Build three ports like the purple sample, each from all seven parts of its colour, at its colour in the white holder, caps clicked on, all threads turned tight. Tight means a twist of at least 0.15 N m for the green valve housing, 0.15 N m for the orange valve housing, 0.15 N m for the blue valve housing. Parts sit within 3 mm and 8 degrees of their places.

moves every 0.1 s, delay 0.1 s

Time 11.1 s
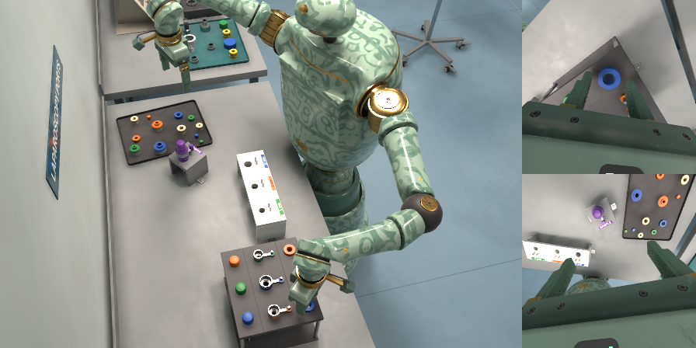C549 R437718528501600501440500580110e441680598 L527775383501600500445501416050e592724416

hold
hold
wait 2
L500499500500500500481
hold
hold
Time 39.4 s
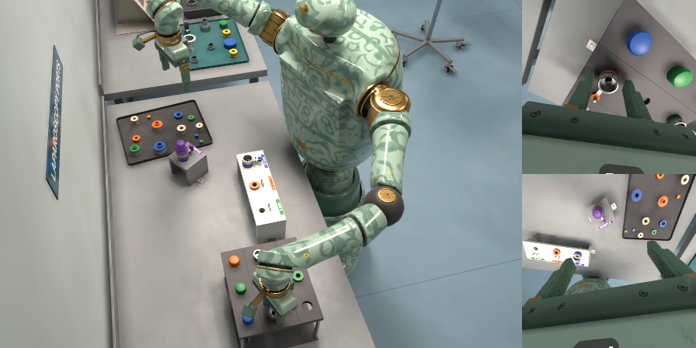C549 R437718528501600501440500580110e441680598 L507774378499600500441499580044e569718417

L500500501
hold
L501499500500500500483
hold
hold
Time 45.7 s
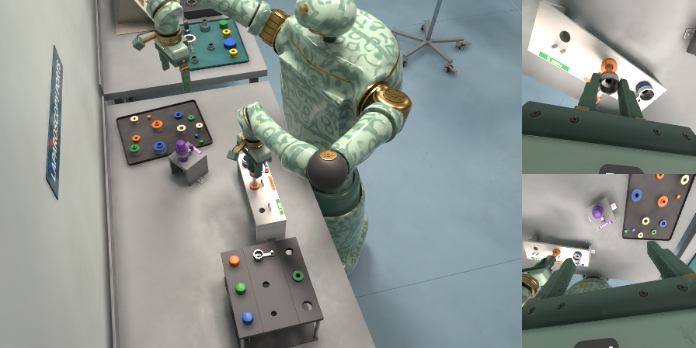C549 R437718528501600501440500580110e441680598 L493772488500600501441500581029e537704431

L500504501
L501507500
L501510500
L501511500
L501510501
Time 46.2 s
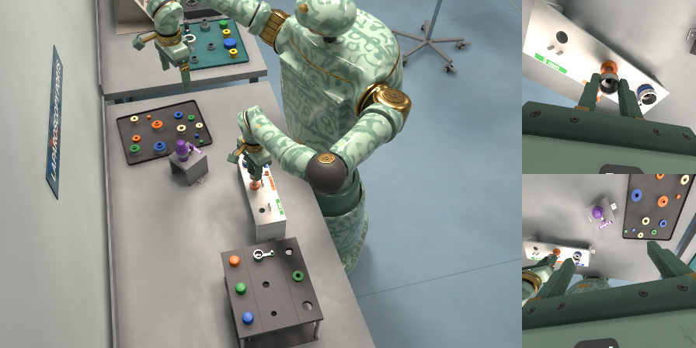C549 R437718528501600501440500580110e441680598 L493777488500600501441500581029e536707431

L500506501
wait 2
L501499500
hold
L500501500
L500504500
L500508500
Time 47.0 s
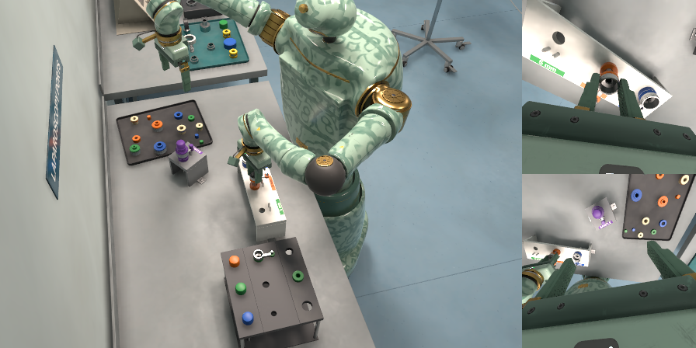C549 R437718528501600501440500580110e441680598 L493779488500600501441500581029e536709431

L500510500
L501511500
L501510500
L501506501
hold
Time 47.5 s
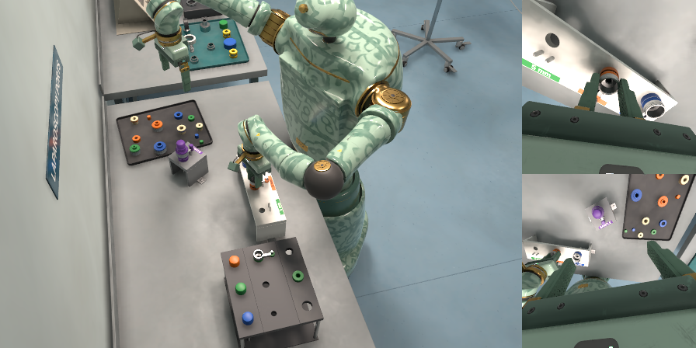C549 R437718528501600501440500580110e441680598 L493785488500600501441500581029e536713431

hold
L500500500500500500514
hold
hold
hold
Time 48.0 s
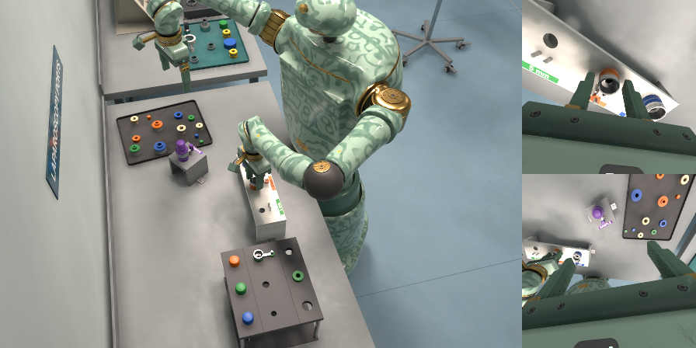C549 R437718528501600501440500580110e441680598 L493785488500600501441500581043e536714431

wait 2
L501487500
L502474497
L506471483
L511473468
L515481456
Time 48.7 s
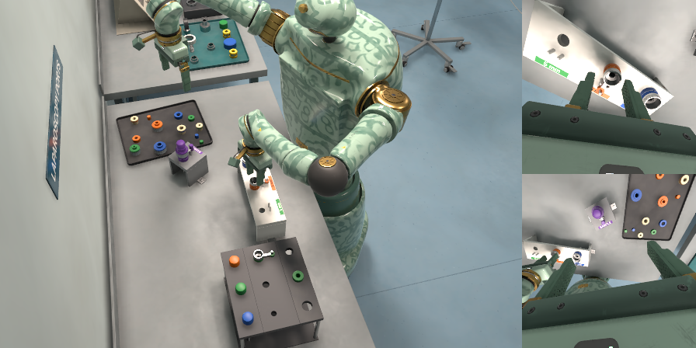C549 R437718528501600501440500580110e441680598 L494775483500600500441500581043e543706427

L517489450500500500500
L518493448
L519494447
L518495446
L518495446
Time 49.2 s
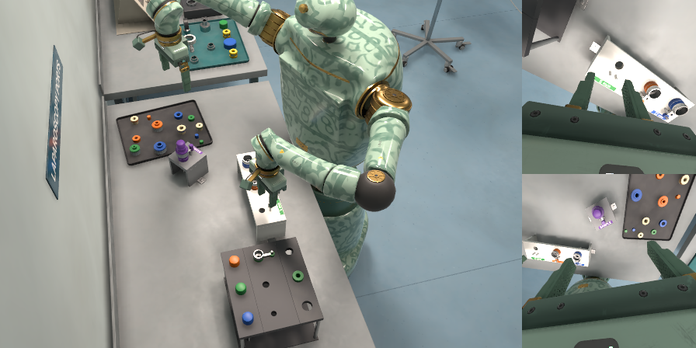C549 R437718528501600501440500580110e441680598 L504769454499600501441499581043e570707417

L518495446
L518495446499499500500
L518496447
L518496447
L517496447
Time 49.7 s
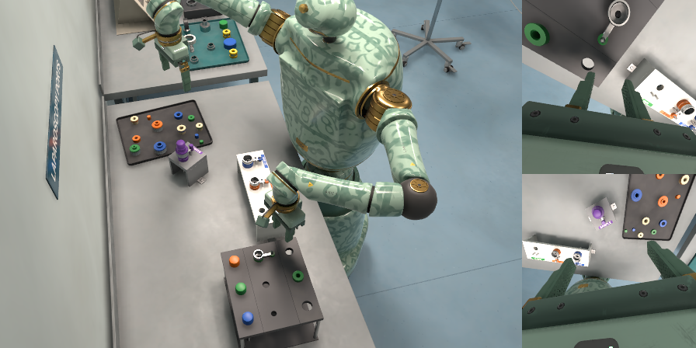C549 R437718528501600501440500580110e441680598 L515766424499600501440499580043e589710415

L517497449
L514502460
L509506473
L504505486
L501501496
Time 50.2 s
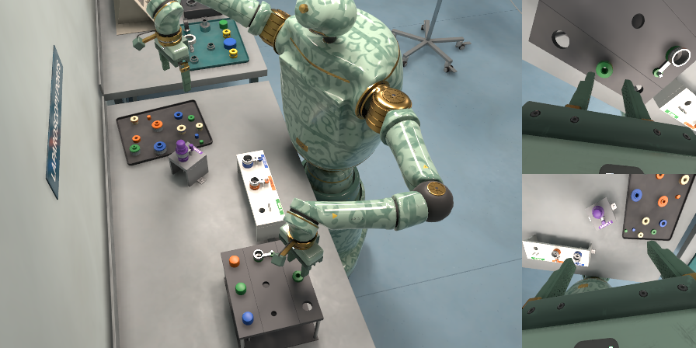C549 R437718528501600501440500580110e441680598 L523767403499600501440499580043e595712416

hold
hold
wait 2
L499500501
hold
hold
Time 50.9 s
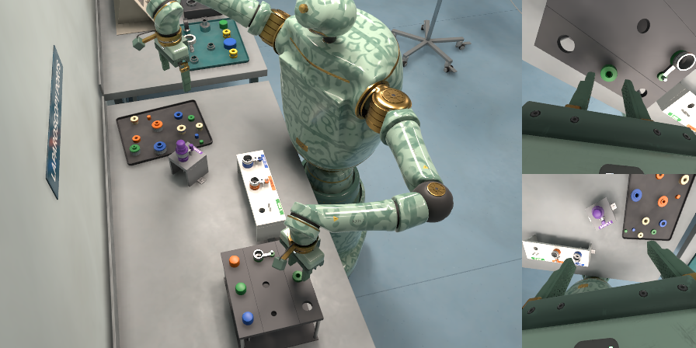C549 R437718528501600501440500580110e441680598 L522767402499600500440499580043e594712416

hold
L501507500
L501515499
L500517499
L500515500
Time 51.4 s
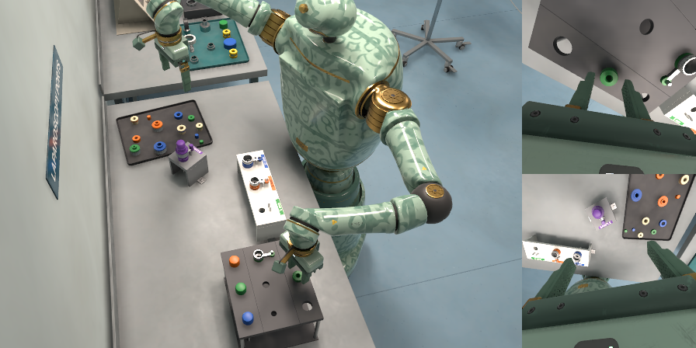C549 R437718528501600501440500580110e441680598 L522773402499600500440499580043e594714416

L501508501
L501502501
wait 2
L500500500
L500500500500500500482
hold
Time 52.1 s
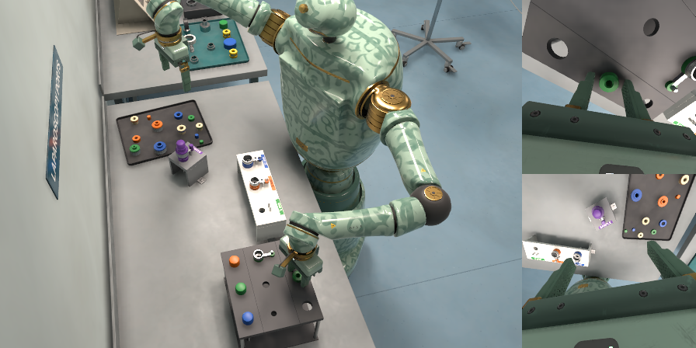C549 R437718528501600501440500580110e441680598 L522775402499600500440499580038e594715416

hold
hold
L500497501
L500485501e501491500
L499474505500501500500
L494475520500502500500
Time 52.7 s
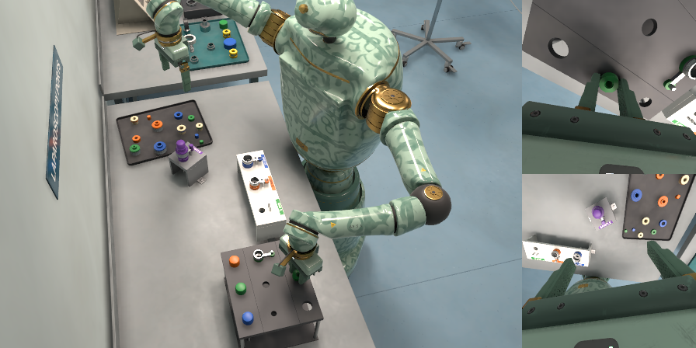C549 R437718528501600501440500580110e441680598 L522771402499600500441499580028e594712416

L487483537500503500500
L483493548500503500500
L480502555501504500500
L480507558501505500500
L480508558501505500500e467495501
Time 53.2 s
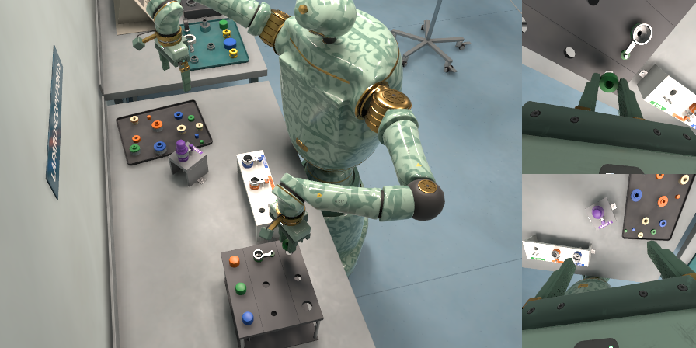C549 R437718528501600501440500580110e441680598 L513766426499600500446500584028e584710415

L480508558501504500500
L480509557501504500500
L481515555500505500500
L482520550500504501500
L487524537501503501500
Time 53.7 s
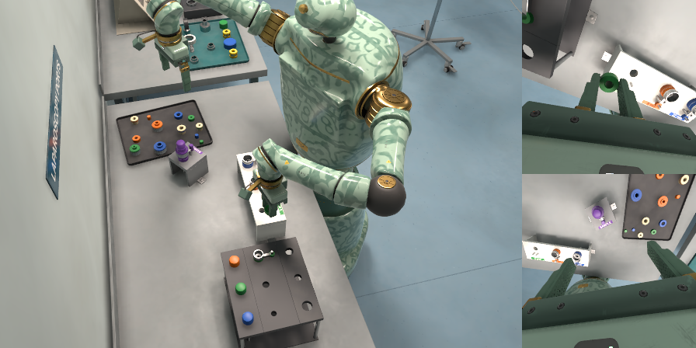C549 R437718528501600501440500580110e441680598 L502773457500600499453500588028e560710419

L493524521
L497515508
hold
hold
hold
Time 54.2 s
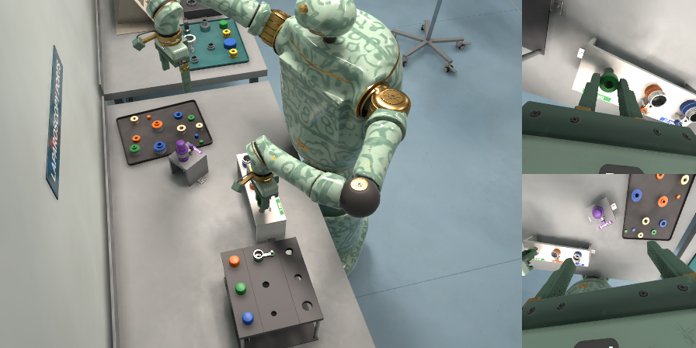C549 R437718528501600501440500580110e441680598 L499781465499600501455499589028e555714420

hold
hold
L501500500
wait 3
L500508499
L500515499
L500517500
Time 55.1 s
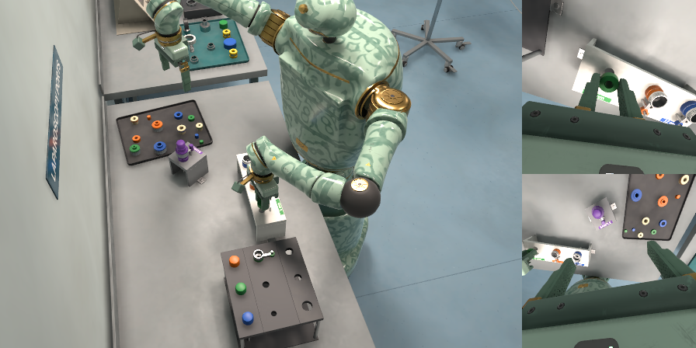C549 R437718528501600501440500580110e441680598 L499783465500600501455499589028e555717420

L500514500
L501508500
L501502500
hold
hold
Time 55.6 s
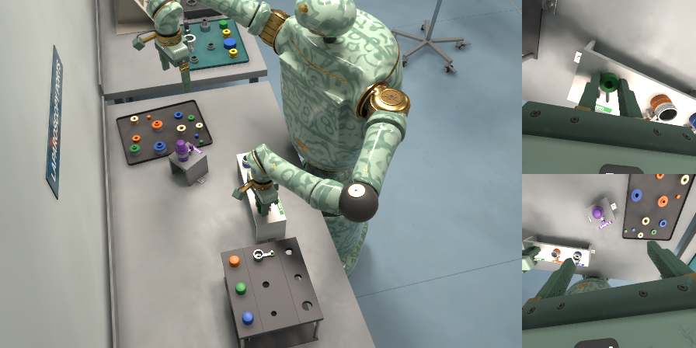C549 R437718528501600501440500580110e441680598 L499788465499600501455499589028e555719420

L500500500500500500513
hold
hold
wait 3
L500487500
L500474496500501500500
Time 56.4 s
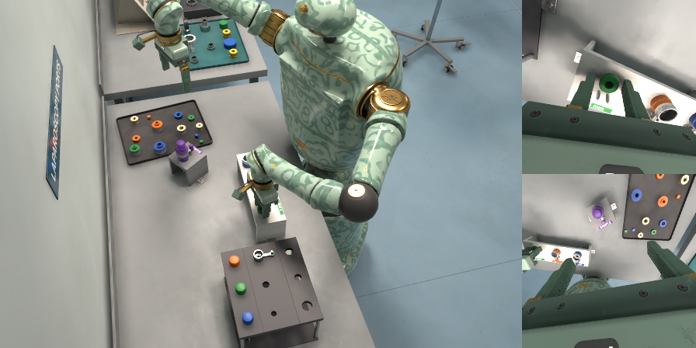C549 R437718528501600501440500580110e441680598 L499788465499600501455499589041e555718420

L500467483500502500500
L499466469500502500500
L498471459500502500500
L498477453499502499500
L498482450499503499500
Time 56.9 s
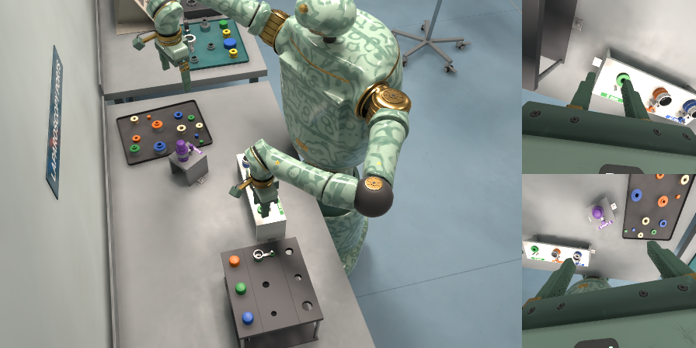C549 R437718528501600501440500580110e441680598 L498770447499600500459499591041e565710417

L497485448500503500500
L497487448500502500500
L498489450499502500500
L499496460
L499502474499501500500
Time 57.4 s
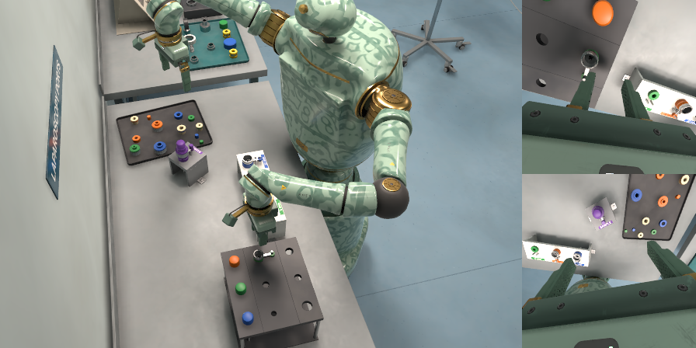C549 R437718528501600501440500580110e441680598 L497764421499600501463499593041e570710416

L499503487
hold
L500499500
hold
hold
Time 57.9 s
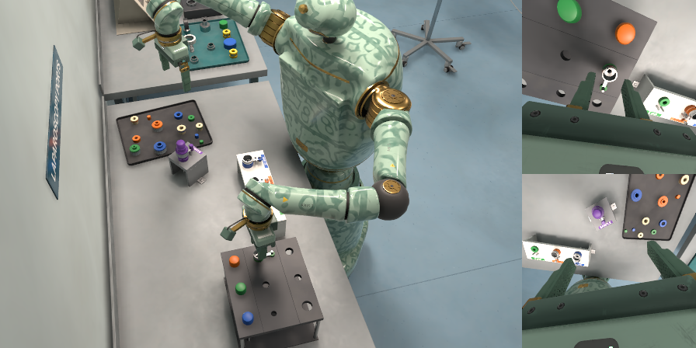C549 R437718528501600501440500580110e441680598 L497765416500600500463500593041e570711416

hold
L500500501
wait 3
L500508502
L500517502e500505500
L500520501
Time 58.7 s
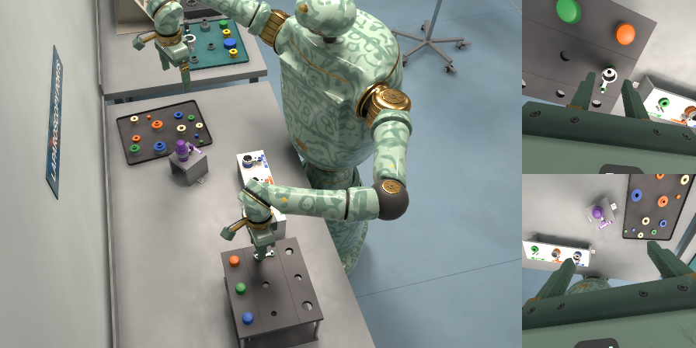C549 R437718528501600501440500580110e441680598 L497768417500600500463500593041e570712416

L501519500
L501511500
hold
hold
hold
hold
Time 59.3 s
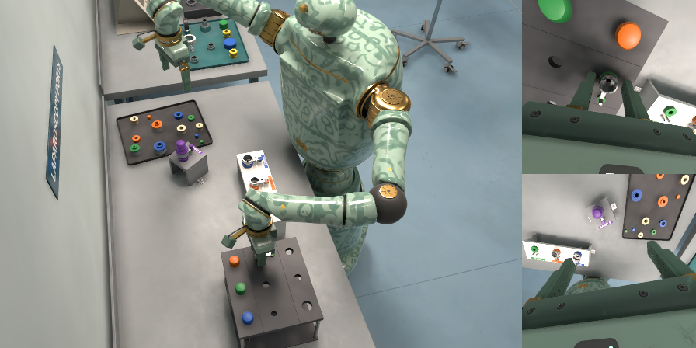C549 R437718528501600501440500580110e441680598 L497774417500600500463500593041e570715416

L500500500500500500484
hold
hold
hold
L501491501
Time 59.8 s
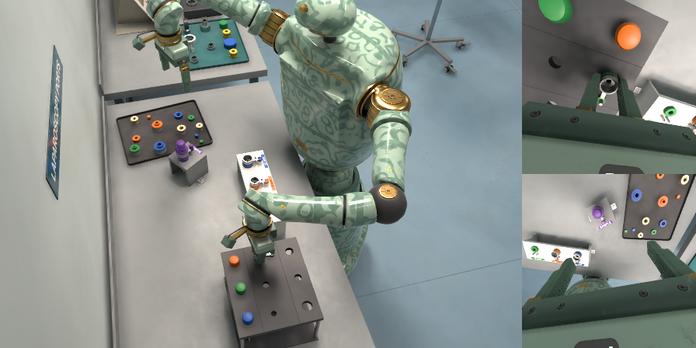C549 R437718528501600501440500580110e441680598 L497774417500600500463500593026e570715416

L501477501
L500465500
L500458500
L500457503
L501460508
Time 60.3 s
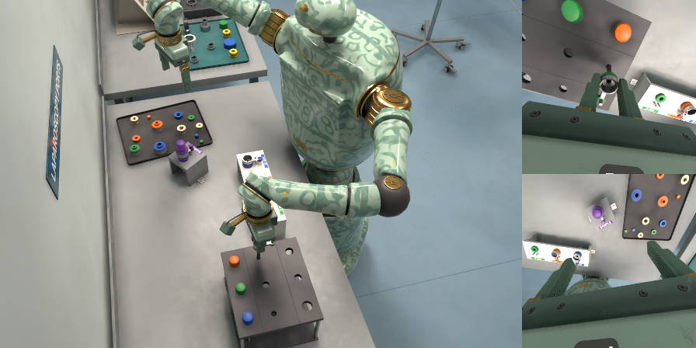C549 R437718528501600501440500580110e441680598 L497754418499600500463500593026e570706417

L502472522500500500500
L503488541
L503502555e495489503
L503511560
L504515561501501500500
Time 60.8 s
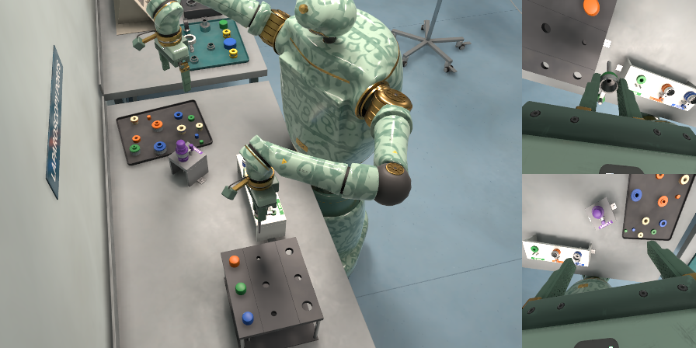C549 R437718528501600501440500580110e441680598 L497751440499600499463500593026e567699418

L504517562
L504518553
L503519539
L502515524
L501507510
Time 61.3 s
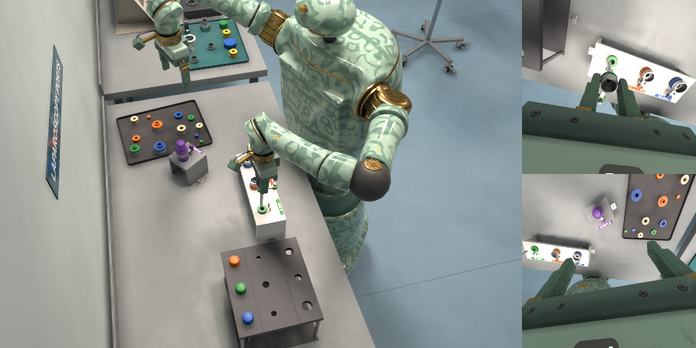C549 R437718528501600501440500580110e441680598 L499760464499600500464500593026e557700421

hold
hold
hold
L500507501501497499490
L500513500501495499490
L500509500500496499490
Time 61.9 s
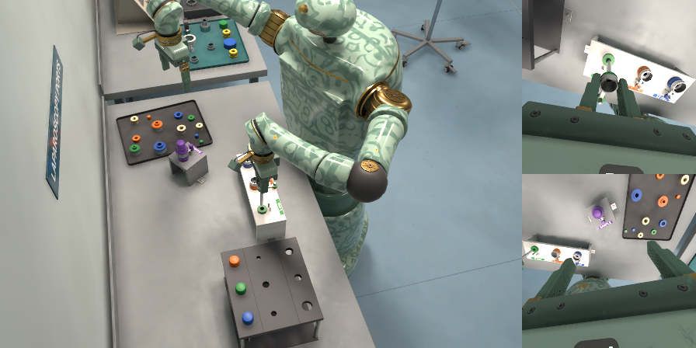C549 R437718528501600501440500580110e441680598 L499763465500600501461499592026e557703421

L501502500
hold
hold
hold
hold
L500501500
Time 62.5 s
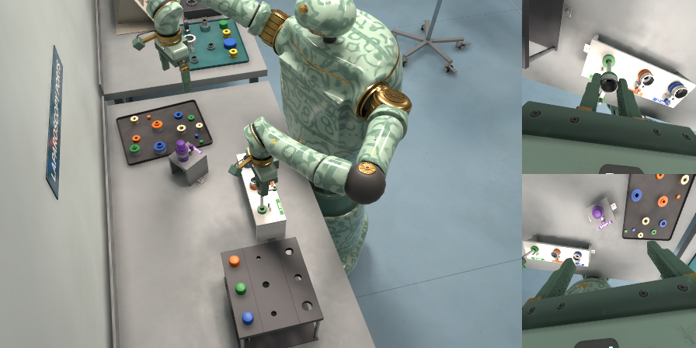C549 R437718528501600501440500580110e441680598 L499764465501600501459499591025e556703421

L500503500
L501504500
L501505500
L500507501
L500510501
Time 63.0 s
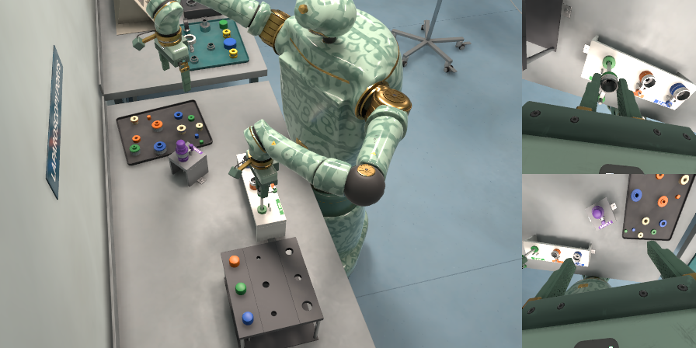C549 R437718528501600501440500580110e441680598 L498767465501600501459499591025e556705421

L501511500
L501510500
L501506500
hold
L500499501
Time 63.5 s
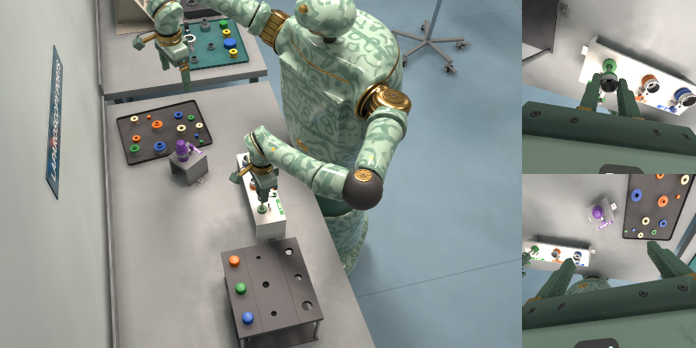C549 R437718528501600501440500580110e441680598 L499772465501600501459499591025e556708420

hold
hold
L500501500
L500504500
L500508500
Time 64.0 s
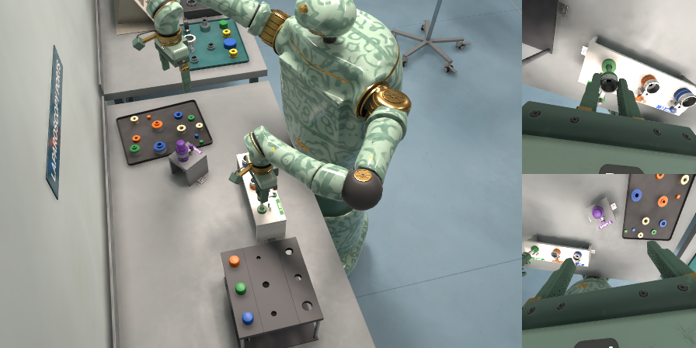C549 R437718528501600501440500580110e441680598 L498773465501600501459499591025e555708420

L501510500
L501511501
L500510500
L501506500
hold
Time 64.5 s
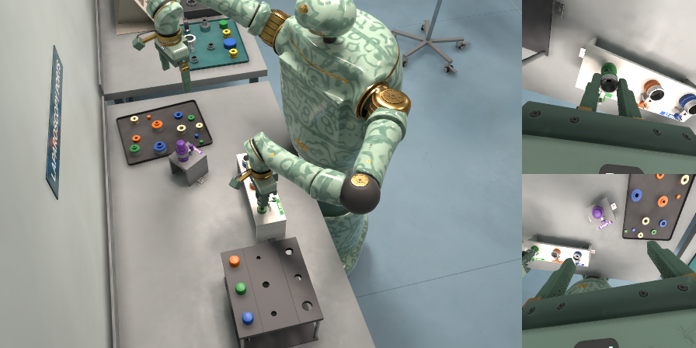C549 R437718528501600501440500580110e441680598 L498778465501600501459499591025e555712420

hold
L500499501
hold
L500501500
L500504500
L501508500
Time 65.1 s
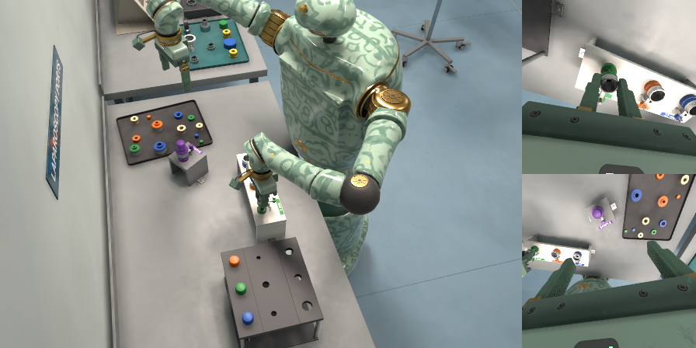C549 R437718528501600501440500580110e441680598 L498779465501600501459499591025e555712420

L501510500
L500511500
L500510500
L501506500
L501502501
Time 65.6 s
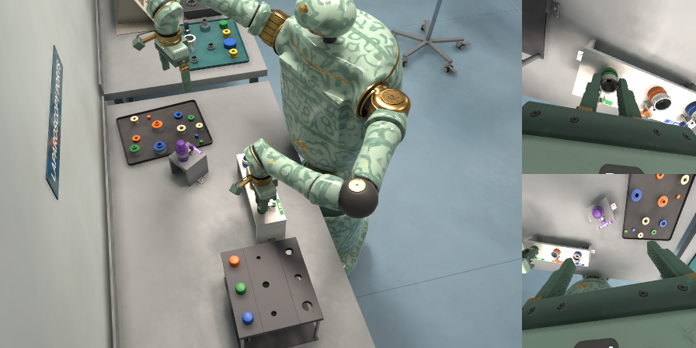C549 R437718528501600501440500580110e441680598 L498784465501600501459500591025e555716420

hold
hold
L500500500500500500514
hold
hold
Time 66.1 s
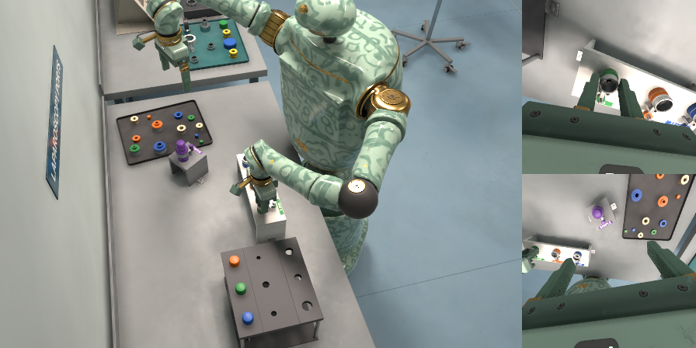C549 R437718528501600501440500580110e441680598 L498784465501600501459500591039e555716420

hold
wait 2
R501511507500505500460 L501486500
R502525515500512500460 L501472496
R502537523500518500460 L503467483
R503545527499523500463 L505467467500500500500
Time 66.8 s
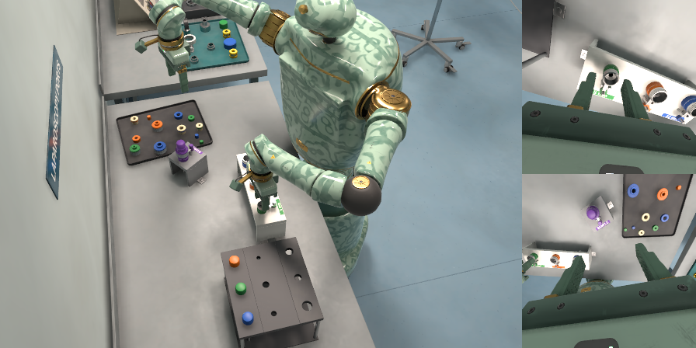C549 R437728534501600501454499589069e439687604 L499775461501600501459500591039e558710419

R504548527499527500500 L507472454
R504549528500530500500 L508479448
R503549529500531500500 L509482445
R502549529500531500500 L509483445499500500500
R503550529500531500500 L509484445
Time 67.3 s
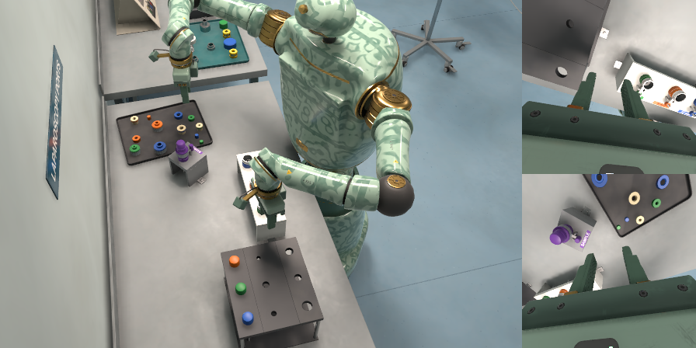C549 R438756550500600500509500600041e440705622 L504762433500600501459499591039e575707416

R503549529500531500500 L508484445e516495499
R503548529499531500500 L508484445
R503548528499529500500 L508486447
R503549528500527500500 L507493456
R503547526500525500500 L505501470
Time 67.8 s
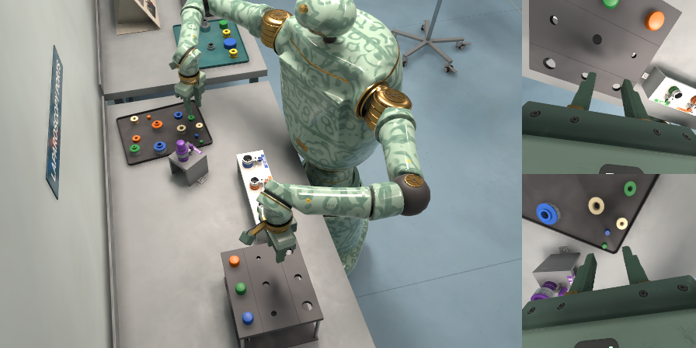C549 R440784566500600500561500579041e448717637 L509755404500600501459499591039e580706416

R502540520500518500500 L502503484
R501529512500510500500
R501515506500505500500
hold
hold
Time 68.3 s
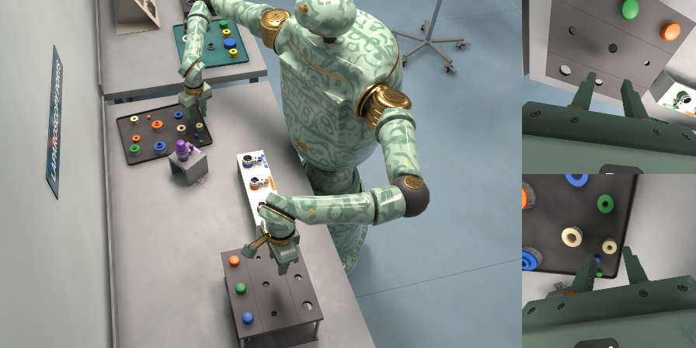C549 R441797572500600500575500566041e451720640 L509756400500600501459499591039e580707416

hold
hold
R500500500
R498501503500498500500
R494504510500495500500 L501499500
R492507514500494500500
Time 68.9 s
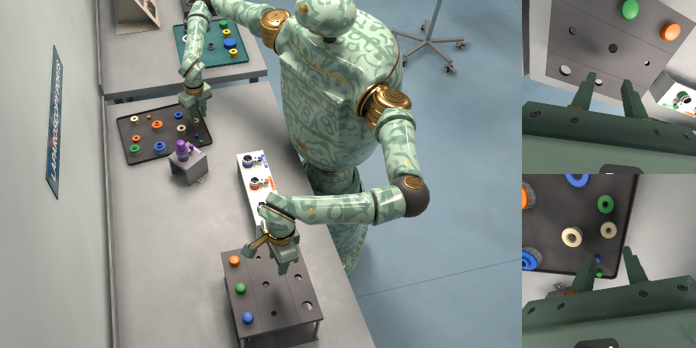C549 R440798573500600500573500568041e452720641 L509756400500600500459500591039e580707416

R493508514499495500500
R495506510499497500500
hold
R499500501
hold
